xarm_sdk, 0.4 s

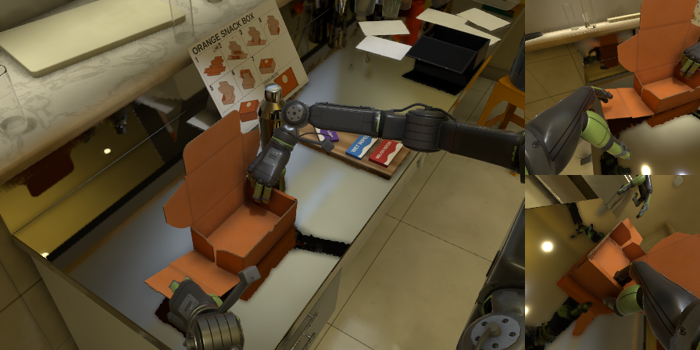R 617 -93 42, 16 8 -98, -7 100 7, 3, tips 16 35 124, 23 54 124, 5 53 123, -10 43 54, -22 41 51. L 506 251 108, 9 -49 -87, -99 1 -11, 96, tips 15 13 123, 24 -106 124, 6 -106 125, -10 -40 66, -21 -39 60. Base. Camera 115 620 911, 43 -60 -67, -82 -58 -1
right.set_servo_cartesian([616.7, -92.8, 42.4, 176.2, 9.2, -176.4])
right.set_gripper_position(31)
right.move_thumb(16.2, 35.1, 124.4)
right.move_index(22.8, 54.0, 123.5)
right.move_middle(5.5, 53.1, 122.7)
right.move_ring(-10.4, 43.4, 54.5)
right.move_little(-21.9, 41.5, 51.3)
left.set_servo_cartesian([506.3, 251.1, 107.8, -172.6, -29.3, -93.9])
left.set_gripper_position(850)
left.move_thumb(15.4, 12.6, 122.8)
left.move_index(23.7, -106.4, 123.7)
left.move_middle(6.3, -106.2, 125.5)
left.move_ring(-9.7, -39.8, 66.2)
left.move_little(-21.0, -38.8, 59.9)
base.move(0.0, 0.0, 0.0)

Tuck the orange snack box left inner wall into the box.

right.set_servo_cartesian([613.8, -93.9, 28.0, 176.2, 7.9, -176.4])
right.set_gripper_position(4)
right.move_thumb(19.2, 69.0, 107.9)
right.move_index(20.7, 42.6, 118.3)
right.move_middle(5.1, 43.6, 117.6)
right.move_ring(-10.8, 43.2, 56.3)
right.move_little(-21.5, 41.7, 51.6)
left.set_servo_cartesian([526.8, 284.6, 74.9, -180.2, -34.4, -77.3])
left.move_thumb(15.5, 12.6, 122.8)
left.move_index(23.1, -105.9, 123.7)
left.move_ring(-9.7, -39.8, 65.6)
left.move_little(-20.8, -38.7, 59.9)
